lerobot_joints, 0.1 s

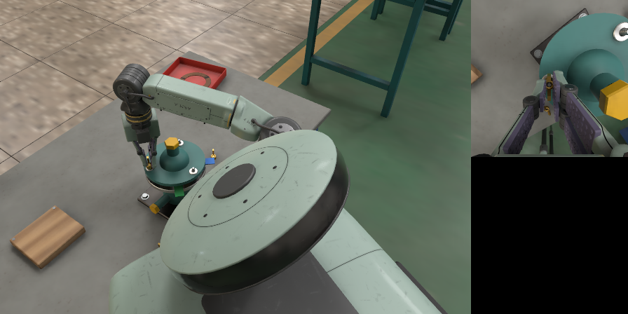R joints 58 116 -74 99 -62 100 59, 684 -18 186, -1 0 -100, -21 -98 0, 9. Torso joints 592. Base. Camera -135 164 1004, 62 -34 -71, -48 -88 0
{"j1.pos": 58.2, "j2.pos": 115.6, "j3.pos": -74.3, "j4.pos": 99.4, "j5.pos": -61.5, "j6.pos": 100.1, "j7.pos": 59.3, "grip.pos": 8, "t1.pos": 591.7, "forward.pos": 0.0, "left.pos": 0.0, "turn_left.pos": 0.0}

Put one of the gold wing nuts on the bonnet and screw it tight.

{"j1.pos": 58.4, "j2.pos": 115.8, "j3.pos": -74.3, "j4.pos": 99.7, "j5.pos": -61.6, "j6.pos": 99.9, "j7.pos": 59.8, "grip.pos": 17, "t1.pos": 591.6, "forward.pos": 0.0, "left.pos": 0.1, "turn_left.pos": 0.0}
